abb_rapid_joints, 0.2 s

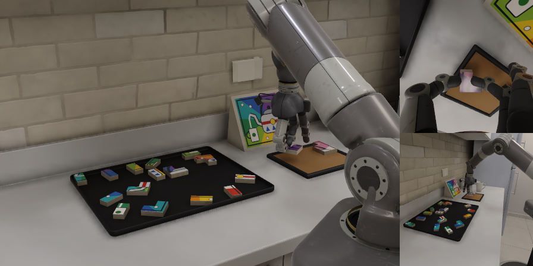R joints 20 50 -46 83 18 72 -10, 472 -488 55, 0 -3 -100, 11 -99 3, 19, tips 0 -23 158, 30 100 174, 0 19 161, -30 100 174. Torso joints 772. Base. Camera -93 733 562, 55 -76 -33, -81 -58 -1
MoveAbsJ [20.3,50.2,-45.9,83.4,18.0,71.7,-9.6], vmax, fine, tool0;
g_MoveTo 18.6;
Set_thumb [0.0,-22.6,158.4];
Set_index [30.3,100.0,174.5];
Set_middle [0.0,19.3,161.0];
Set_ring [-30.3,100.0,174.5];
Set_torso [771.7];
Set_base [0.0,0.0,0.0];

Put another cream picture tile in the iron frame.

MoveAbsJ [20.8,55.0,-51.2,78.9,21.1,77.1,6.4], vmax, fine, tool0;
g_MoveTo 3.6;
Set_thumb [0.0,-15.8,154.4];
Set_index [30.3,99.9,174.6];
Set_middle [0.0,8.2,155.7];
Set_ring [-30.3,99.9,174.5];
